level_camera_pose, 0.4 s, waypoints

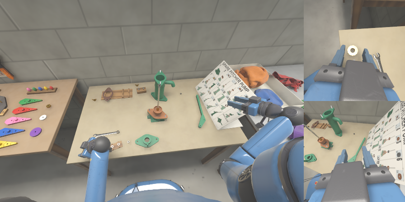R 441 516 419, -45 50 74, 85 0 52, 48. L -384 719 227, -69 71 13, 18 0 98, 56. Base. Camera 786, 0 78 63, 100 0 0
R610629355455550574585500552048 L404680307431571513518500598056 B500500500

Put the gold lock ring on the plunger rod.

L399690307430571512517500598056
